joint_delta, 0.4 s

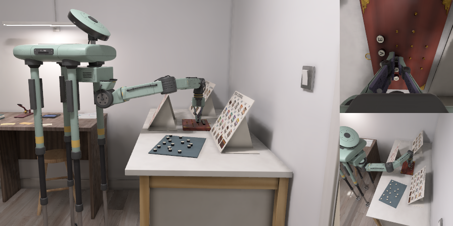R joints -7 103 -98 71 104 -87 152, 688 419 50, 1 1 -100, -97 -26 -1, 8. Torso joints 610. Base. Camera 1022 -1515 462, -26 95 -19, 96 27 1

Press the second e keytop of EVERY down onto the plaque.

R523523511517522484495501 T499 B500500500
